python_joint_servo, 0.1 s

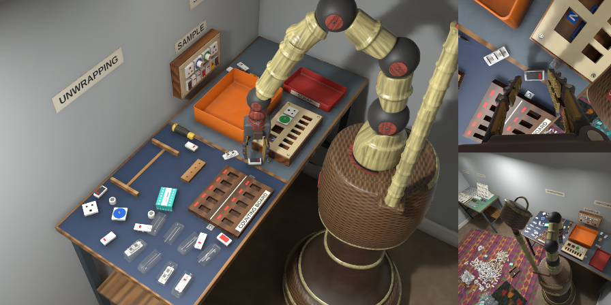R joints 1 6 42 109 0 23 -106, 449 -4 62, 0 0 -100, -96 -28 0, 56. Torso joints 253. Base. Camera 248 1228 1474, 16 -64 -75, -97 -24 0
arm.servo_j([0.010, 0.096, 0.741, 1.903, -0.008, 0.395, -1.856])
arm.gripper.move(0.056)
torso.move(0.253)
base.move(0.000, 0.000, 0.000)

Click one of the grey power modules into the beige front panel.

arm.servo_j([0.013, 0.134, 0.763, 1.883, 0.005, 0.358, -1.861])
